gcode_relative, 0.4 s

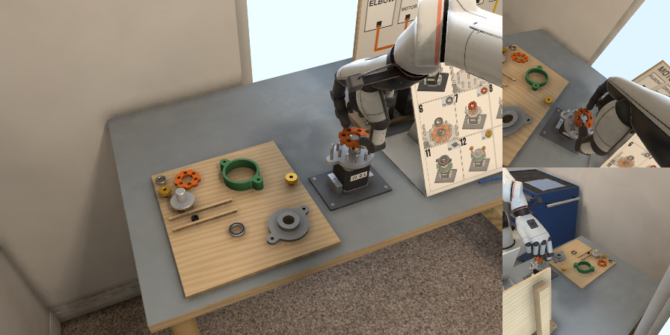R 558 -153 130, 0 0 -100, 98 -21 0, 27, tips 22 33 159, 23 99 160, 9 64 89, -14 61 80, -31 59 72. Camera 107 315 635, 65 -35 -67, -53 -85 -7

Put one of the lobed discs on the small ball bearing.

G91 G1 X0.7 Y-2.2 Z-8.6 A-0.3 B-0.2 C0.3 S11.9
